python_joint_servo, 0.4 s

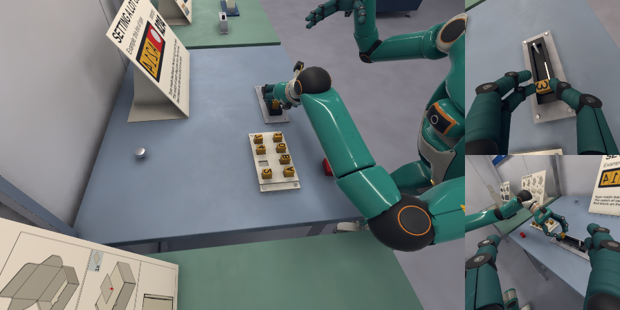R joints 45 53 32 124 -72 78 -93, 454 -217 230, 41 88 -23, 85 -46 -23, 126, tips 0 -75 146, 12 74 147, -12 74 147. L joints 90 43 -46 95 -101 62 -122, 587 -54 54, 24 -68 -70, -95 -2 -31, 20, tips 0 18 146, 12 -24 146, -12 -15 147. Torso joints 380. Base. Camera 628 551 495, 10 -63 -77, -99 -16 0
right.servo_j([0.784, 0.929, 0.556, 2.156, -1.264, 1.355, -1.620])
right.gripper.move(0.126)
right.move_thumb(0.000, -0.075, 0.146)
right.move_index(0.012, 0.074, 0.147)
right.move_middle(-0.012, 0.074, 0.147)
left.servo_j([1.576, 0.755, -0.796, 1.656, -1.758, 1.091, -2.137])
left.gripper.move(0.020)
left.move_thumb(0.000, 0.018, 0.146)
left.move_index(0.012, -0.024, 0.146)
left.move_middle(-0.012, -0.015, 0.147)
torso.move(0.380)
base.move(0.000, 0.000, 0.000)

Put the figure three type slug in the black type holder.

left.servo_j([1.561, 0.758, -0.799, 1.658, -1.762, 1.080, -2.145])
left.gripper.move(0.005)
left.move_thumb(0.000, 0.012, 0.145)
left.move_index(0.012, -0.024, 0.147)
left.move_middle(-0.012, -0.007, 0.145)
